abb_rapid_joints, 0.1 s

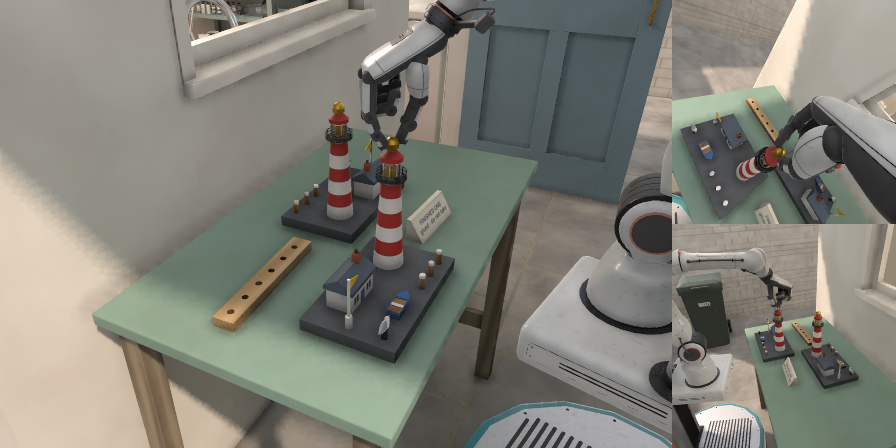R joints -13 -19 113 4 65 -55, 466 180 290, -2 0 -100, 73 68 -2, 3, tips 11 50 176, 32 84 178, 9 63 99, -14 59 88, -31 58 79. Torso joints 410. Base. Camera -68 939 666, 57 -64 -51, -76 -65 -2
MoveAbsJ [-12.7,-18.8,113.5,4.0,64.8,-55.0], vmax, fine, tool0;
g_MoveTo 2.9;
Set_thumb [10.9,49.6,176.2];
Set_index [31.5,84.2,178.3];
Set_middle [9.3,63.3,98.9];
Set_ring [-14.2,58.8,88.2];
Set_little [-31.1,58.4,79.5];
Set_torso [410.1];
Set_base [0.0,0.0,0.0];

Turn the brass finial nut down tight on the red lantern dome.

MoveAbsJ [-12.6,-18.8,113.6,4.0,64.8,-55.0], vmax, fine, tool0;
g_MoveTo 0.0;
Set_thumb [21.9,54.1,174.2];
Set_index [25.0,78.8,175.3];
Set_middle [9.2,63.2,98.9];
Set_ring [-14.3,58.8,88.5];
Set_little [-30.5,58.5,79.0];
Set_base [0.0,-0.1,0.0];
